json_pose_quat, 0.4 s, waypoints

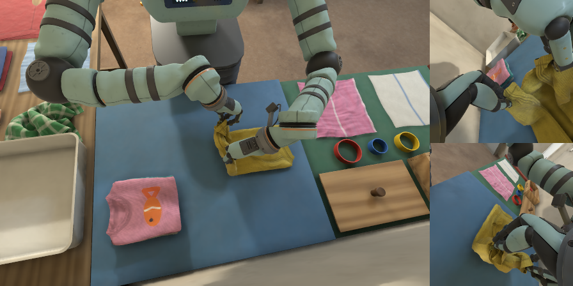R 393 32 136, 0 -13 -99, 16 98 -12, 0, tips 10 34 104, 18 39 104, 3 45 105. L 510 30 131, 0 -13 -99, -15 98 -13, 2, tips 13 -28 106, 18 -42 106, 5 -43 107. Base. Camera 681 -76 681, -37 11 -92, 16 98 6
{"right": {"position": [0.393, 0.032, 0.136], "rotation": [0.004, 0.081, 0.995, -0.063], "gripper": 0.000, "thumb": [0.010, 0.034, 0.104], "index": [0.018, 0.039, 0.104], "middle": [0.003, 0.045, 0.105]}, "left": {"position": [0.510, 0.030, 0.131], "rotation": [0.005, 0.074, -0.995, 0.066], "gripper": 0.002, "thumb": [0.013, -0.028, 0.106], "index": [0.018, -0.042, 0.106], "middle": [0.005, -0.043, 0.107]}, "base": [0.000, 0.000, 0.000]}

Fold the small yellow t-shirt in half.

{"right": {"position": [0.393, 0.067, 0.143], "rotation": [0.005, 0.078, 0.993, -0.083], "thumb": [0.015, 0.054, 0.096], "index": [0.016, 0.030, 0.100], "middle": [0.004, 0.038, 0.102]}, "left": {"position": [0.511, 0.062, 0.137], "rotation": [0.009, 0.068, -0.994, 0.084], "gripper": 0.000, "thumb": [0.015, -0.052, 0.096], "index": [0.016, -0.028, 0.099], "middle": [0.004, -0.035, 0.102]}}
